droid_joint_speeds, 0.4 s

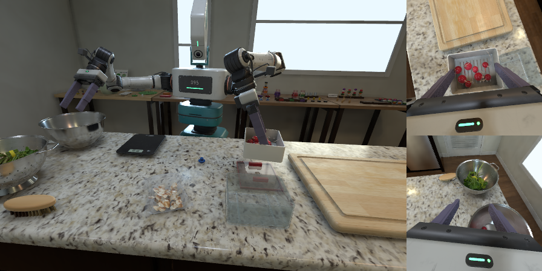R joints 87 48 -59 92 56 -87 -138, 657 -313 212, 70 -8 -71, -12 -99 0, 89. L joints 120 35 -119 65 94 -103 -63, 554 407 154, -4 42 -91, 99 10 1, 123. Torso joints 342. Base. Camera 1171 401 391, -88 -29 -38, -33 95 2

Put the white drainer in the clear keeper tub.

[0.00, 0.00, 0.00, 0.00, 0.00, 0.00, 0.00, 0.30, -0.09, 0.02, 0.15, -0.11, -0.24, 0.44, -1.16, 0.00, 0.000, 0.000, 0.000, 0.000]
